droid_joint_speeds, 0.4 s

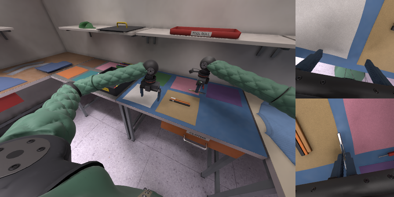R joints 82 29 -80 90 82 -96 -25, 848 -58 819, 0 0 -100, 100 -8 0, 8. L joints 63 54 -59 126 82 -106 67, 620 234 831, 0 0 -100, 0 -100 0, 110. Torso joints 500. Base. Camera 140 36 1268, 69 31 -66, 41 -91 0

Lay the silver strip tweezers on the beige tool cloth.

[0.00, -0.06, -0.01, 0.23, 0.01, -0.03, 0.26, 1.00, 0.00, 0.00, 0.00, 0.00, 0.00, 0.00, 0.00, 0.00, -0.002, 0.000, 0.000, 0.000]
